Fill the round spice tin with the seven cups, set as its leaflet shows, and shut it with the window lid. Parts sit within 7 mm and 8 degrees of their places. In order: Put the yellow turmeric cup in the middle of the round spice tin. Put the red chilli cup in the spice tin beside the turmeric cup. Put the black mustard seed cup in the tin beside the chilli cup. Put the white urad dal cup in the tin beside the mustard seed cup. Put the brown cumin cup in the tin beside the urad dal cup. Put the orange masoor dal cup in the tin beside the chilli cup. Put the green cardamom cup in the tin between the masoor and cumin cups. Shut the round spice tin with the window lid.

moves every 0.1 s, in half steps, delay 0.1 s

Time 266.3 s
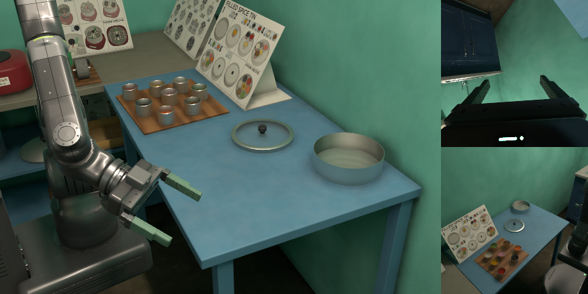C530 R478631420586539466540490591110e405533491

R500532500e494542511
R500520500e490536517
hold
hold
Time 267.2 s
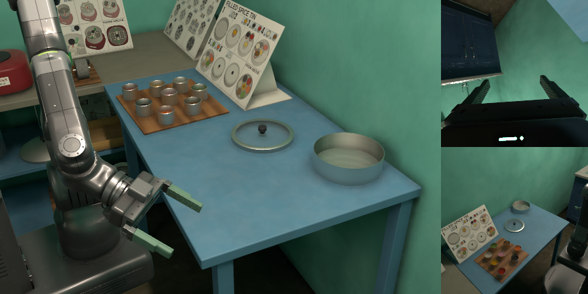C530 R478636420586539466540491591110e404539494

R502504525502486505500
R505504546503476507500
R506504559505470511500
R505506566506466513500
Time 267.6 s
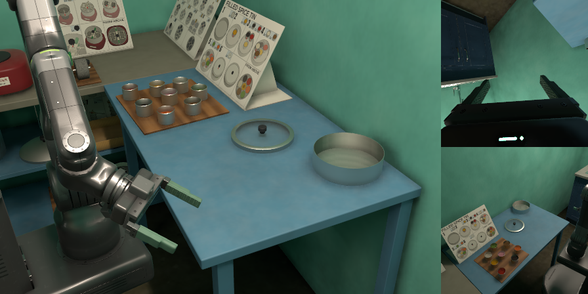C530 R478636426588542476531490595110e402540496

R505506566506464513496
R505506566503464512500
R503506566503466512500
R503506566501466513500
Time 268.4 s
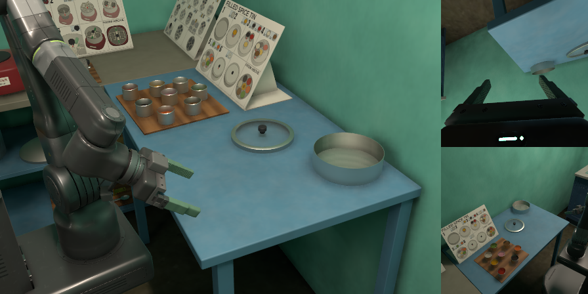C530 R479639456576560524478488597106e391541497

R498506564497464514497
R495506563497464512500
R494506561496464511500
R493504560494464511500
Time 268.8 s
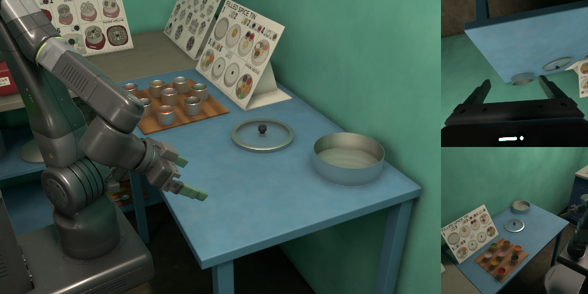C530 R478640470561567542454487588106e387541492

R493504560494466511497
R493506560494466511500
R491506559491464510500
R491504559491464508500
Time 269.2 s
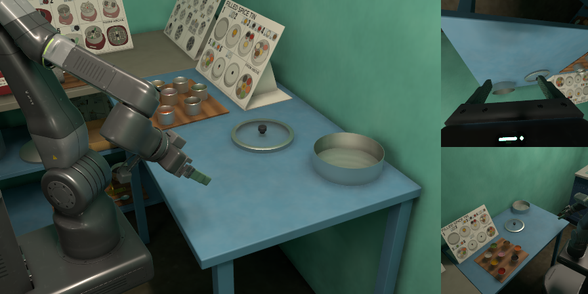C530 R477642482542574552434486574100e385541484

R490504557491464508500
R489506555491464508500
R489506555491466508497
R489504555490466507500
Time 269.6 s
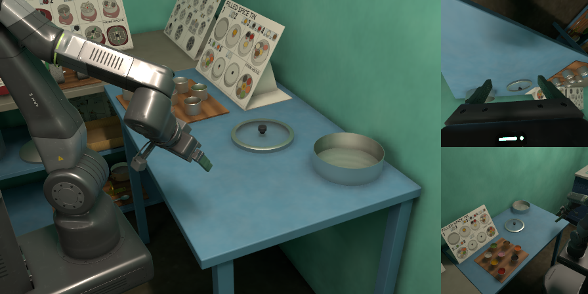C530 R474643495523581555417487554100e387540477

R489504555489464505496
R486504554489464505500
R486504554489466505500
R487504551488466503500
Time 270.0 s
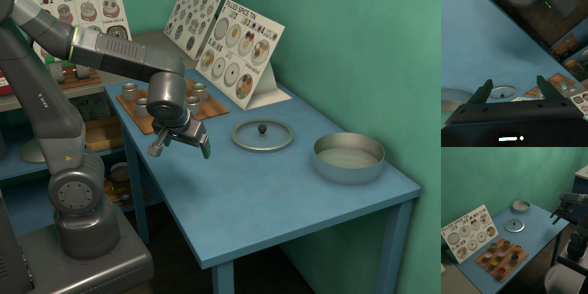C530 R472644505507585552407487535096e391539473

R487504551488464503500
R487504551489464500500
R487504551489464500497
R487504549489466500500
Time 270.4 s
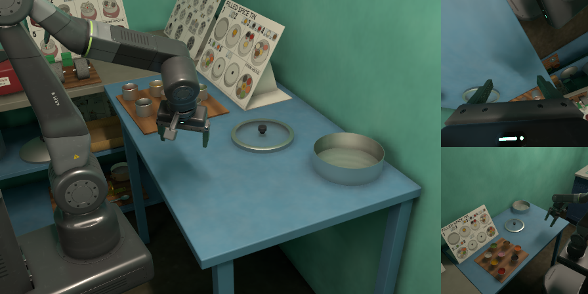C530 R469645518491590542401487507096e401538472

R487504549487466499500
R487504549488464497496
R487504549488464497500
R488504547489466496500
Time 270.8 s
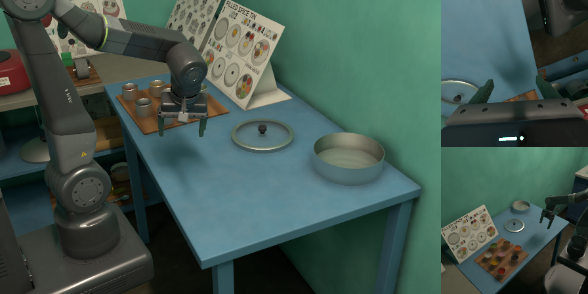C530 R466646529483594529402488481092e409538476

R486504548489466496500
R486502548489466496500
R488502549489464496497
R488504549491464493500
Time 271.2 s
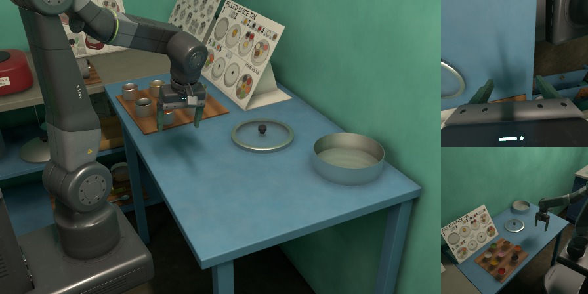C530 R463646539480597516410488458089e415538483

R488504547492466492500
R486502548492466491500
R486502548492464491500
R488504549492464491500
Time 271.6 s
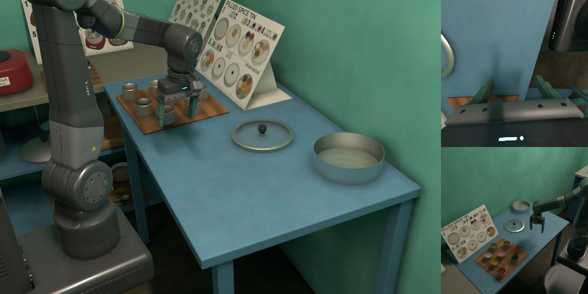C530 R460647550484599504424490436089e418539491

R488504549493466490497
R488502549493466490500
R488502547495464489496
R488502547495464489500
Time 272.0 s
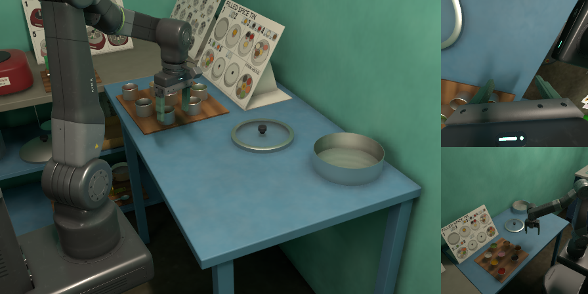C530 R458648561492599494443491418089e419540500

R487502549497466488500
R487502549497466488500
R487502549498464490500
R488502549500464489500
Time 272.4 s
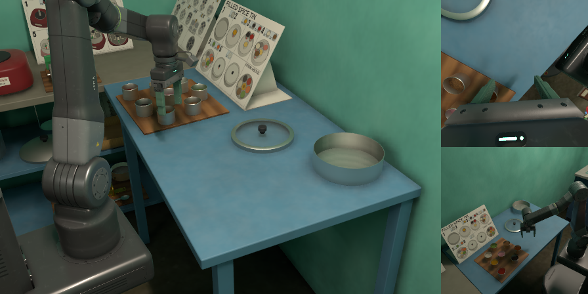C530 R455649572503600490466492406085e418542508

R489502550501466487497
R487502549501466487500
R487502551502464488496
R487500551502464488500
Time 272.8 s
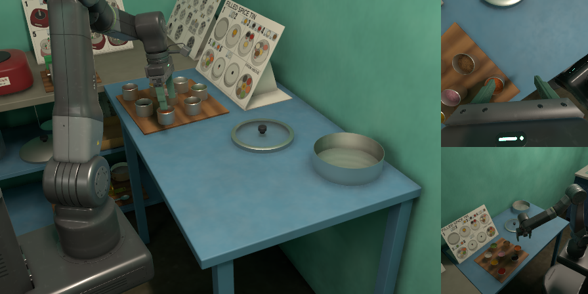C530 R452649583514599492491494401083e416544514

R487500551502464488500
R487502551503464488500
R489502544504470489500
R493500525504484494500
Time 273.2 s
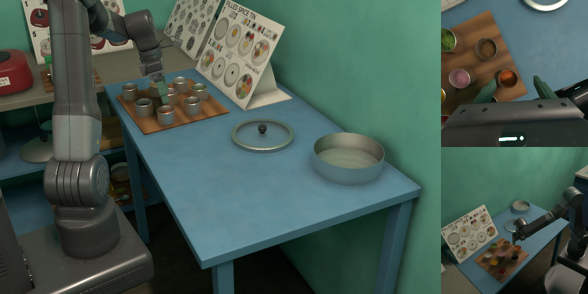C530 R449650595524597499518494402081e414546520

hold
hold
hold
R499498498
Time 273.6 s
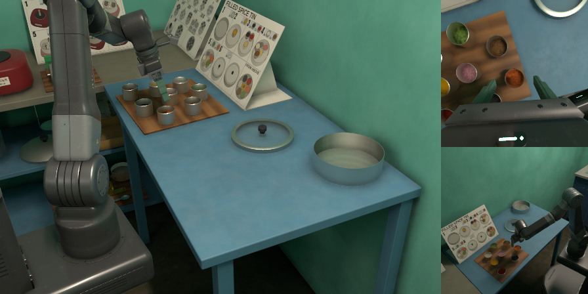C530 R449650597526597501522495402081e413546520

hold
R498498496
R500498496
hold
R501498497
hold
R499498498500498500500
R496498515501488497500
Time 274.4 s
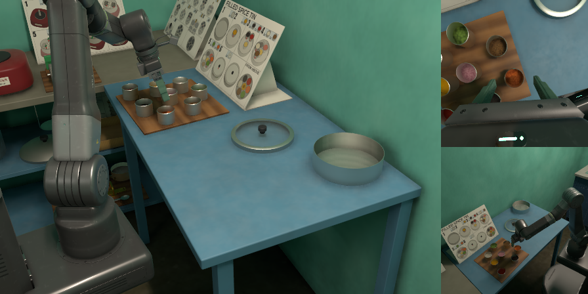C530 R449650597526597501522495403081e413546519

R490498537503474492497
R487500549506466489500
R486500552509466490500
R484500553509464490500
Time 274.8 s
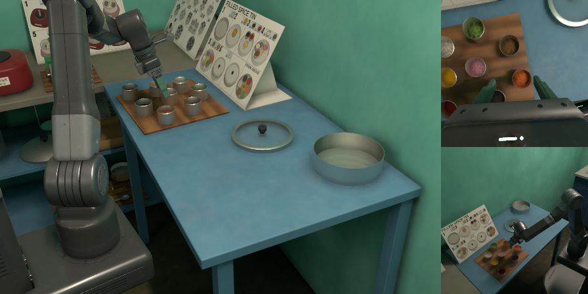C530 R447650604530595507537495407078e412547522

R485500555509464490500
R485500555509464492500
R485500555509464492497
R484500553509464492500
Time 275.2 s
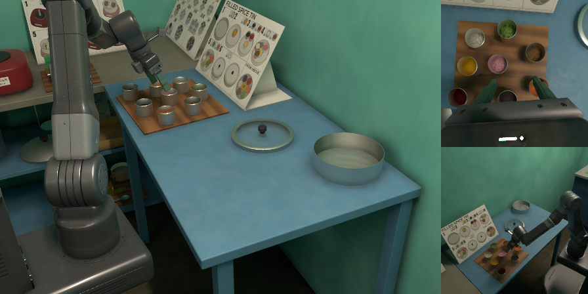C530 R443650617533591523563497422075e410550526

R482500554510466493500
R482500554513466494500
R482500554513464494500
R482502554513464494500
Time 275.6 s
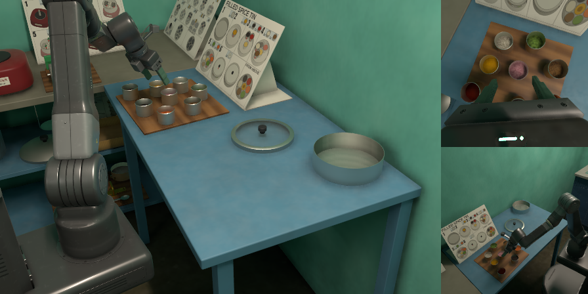C530 R439650630529587539581499441075e409552530

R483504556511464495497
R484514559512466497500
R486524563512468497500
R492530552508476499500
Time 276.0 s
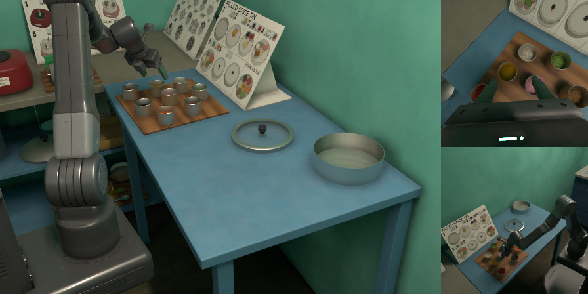C530 R435653643520583553594500465072e410556537

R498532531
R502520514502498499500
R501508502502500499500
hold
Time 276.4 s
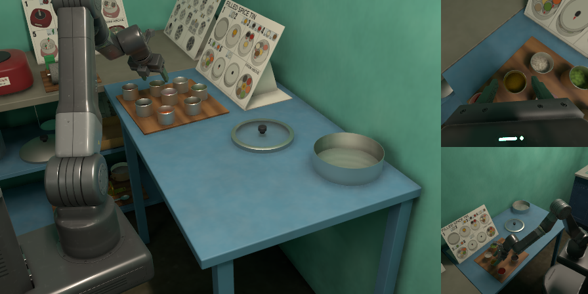C530 R435659649517581556596500472072e410559542

hold
R502490504500496500500
R500486511500490500500
R502490519500484500500
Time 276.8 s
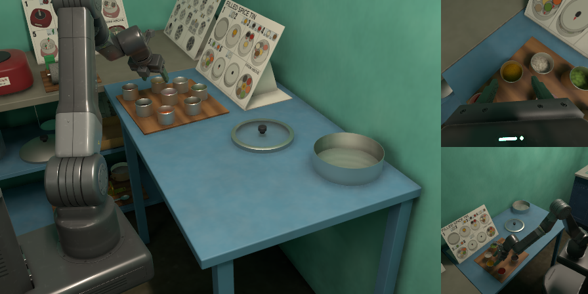C530 R435658650515581557597500474072e411559542

R502500525500482500500
R503510523503484501500
R502514514503488501500
R501508506500494500500
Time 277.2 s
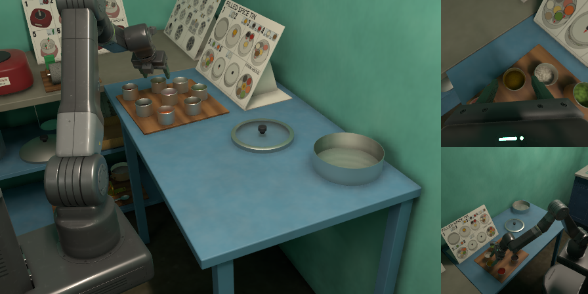C530 R435659655508581559599500486072e413562545

hold
hold
hold
R500508500
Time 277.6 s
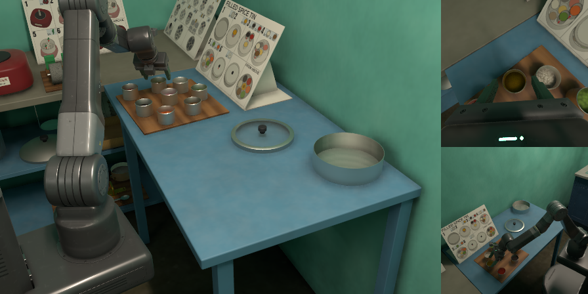C530 R435660656507581558599500488072e413562546

R501518502
R500524504
R500520504
R499512503
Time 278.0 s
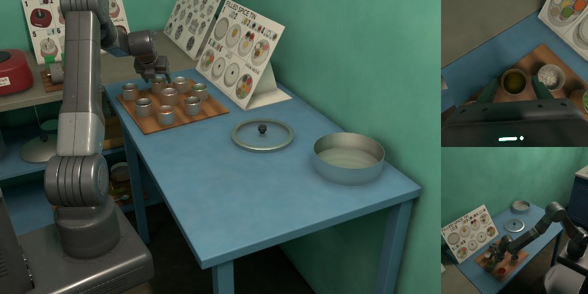C530 R435664657507581558599500487072e413565548

hold
hold
R501496497500500500460
R501496497500500500460
R501498497500500500460
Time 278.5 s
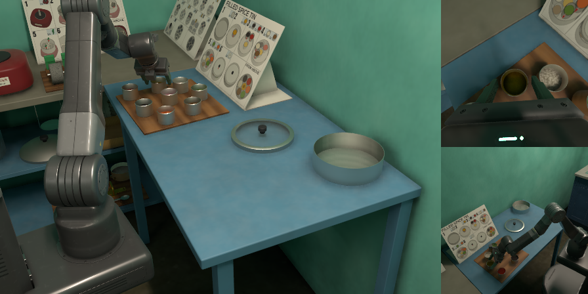C530 R436665657507581558599500488072e413565549

hold
R499498498500500500460
R499498498500500500490
R499498498502500499490
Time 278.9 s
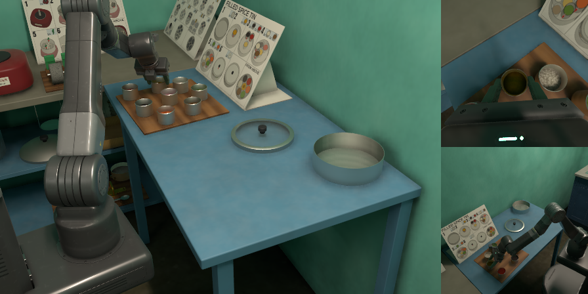C530 R436665657507581558599500488056e413565549

R499498498502500499490
R499498498500500500500
hold
hold
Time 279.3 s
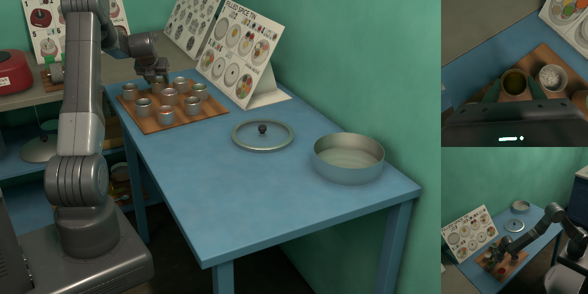C530 R436665657507581558599500487056e413565549

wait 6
R499480498
R501458497
R505428491
R514412483500504500500
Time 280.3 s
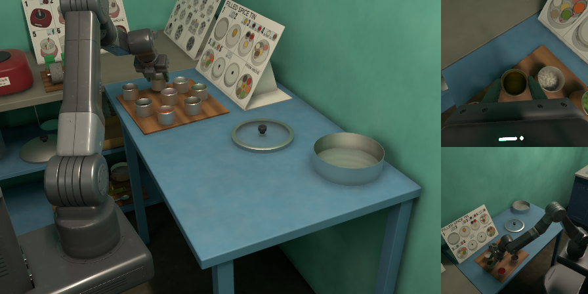C530 R436659657507581558599500488056e413562545

R542430460500510500500
R569464437500514500500
R583486425500518500500
R584496422500518500500
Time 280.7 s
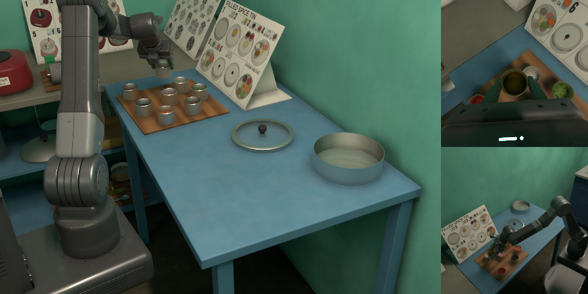C530 R446647647512581558598500480056e417554534

R584500422500518500500
R586500421500518500500
R584500422500520500500
R584500422499520498500
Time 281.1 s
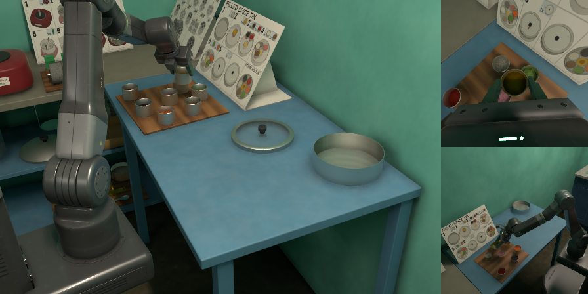C530 R465647630519581556594501467056e422550526

R584500422499518498500
R586500421500518500500
R586500421500520500500
R583500420500520500500
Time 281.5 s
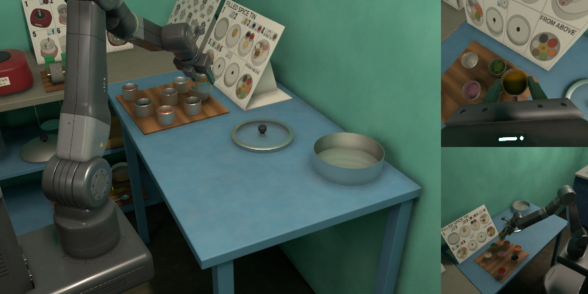C530 R484648614527581552589500454056e427547519

R583500420500518500500
R583500420499518498500
R583500420499518498500
R584500422500518500500
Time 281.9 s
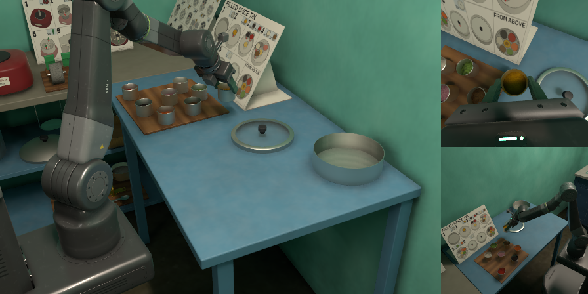C530 R502648597534581548581500442056e432546513

R586500421500520500500
R585500419499520498500
R583500420499518498500
R581500421500518500500
